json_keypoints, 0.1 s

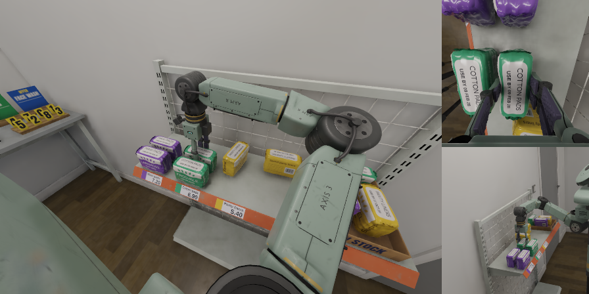R 548 318 77, 0 0 -100, 99 14 0, 48. Base. Camera 230 43 457, 66 38 -65, 50 -87 0
{"arm": {"points": [547.8, 317.7, 196.8, 514.1, 312.9, 76.8, 581.2, 322.5, 76.8]}, "base": [0.0, 0.0, 0.000]}

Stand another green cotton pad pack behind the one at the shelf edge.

{"arm": {"points": [547.8, 317.6, 192.8, 509.6, 312.3, 72.8, 585.8, 323.1, 72.8]}}
